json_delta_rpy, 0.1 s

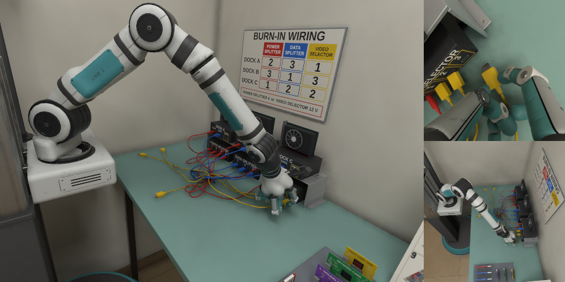R 630 -355 836, 51 -6 -86, -85 13 -51, 39, tips 0 28 100, 17 -3 145, 16 22 108, -16 22 108, -14 -1 145. Base. Camera 16 -758 1305, 56 75 -36, 81 -58 6

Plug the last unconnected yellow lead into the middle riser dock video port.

{"arm": {"position": {"x": 5.3, "y": 5.4, "z": -2.2}, "rotation": {"roll": 0.3, "pitch": -0.4, "yaw": 2.3}, "grip": 0.24}}
